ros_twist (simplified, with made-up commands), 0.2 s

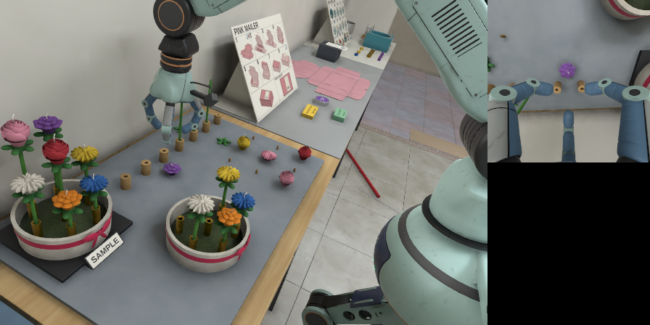R 552 82 116, 1 0 -100, 55 84 1, 52, tips 0 -33 135, 30 17 135, -30 17 135. Base. Camera 186 638 512, 26 -79 -55, -89 -42 18

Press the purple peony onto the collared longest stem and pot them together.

twist: {linear: {x: -0.044, y: -0.009, z: -0.156}, angular: {x: -0.01, y: 0.00, z: 0.23}}
gripper: {position: 0.052}
thumb: {thumb_x: 0.000, thumb_y: 0.000, thumb_z: 0.000}
index: {index_x: 0.000, index_y: 0.000, index_z: 0.000}
middle: {middle_x: 0.000, middle_y: 0.000, middle_z: 0.000}
cmd_vel: {linear: {x: 0.000, y: 0.000}, angular: {z: 0.00}}
